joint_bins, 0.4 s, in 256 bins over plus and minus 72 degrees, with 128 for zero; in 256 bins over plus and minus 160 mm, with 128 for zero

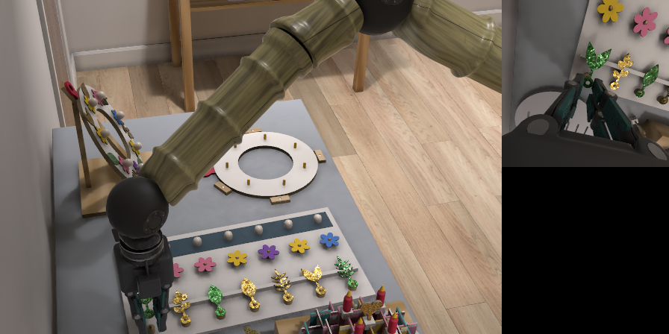R joints 121 0 44 73 138 63 115, 849 109 65, 1 -1 -100, -92 -39 0, 17. Torso joints 499. Camera 617 842 961, 8 -78 -62, -99 -11 1

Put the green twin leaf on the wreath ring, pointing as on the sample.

132 143 133 142 118 131 88 28 128
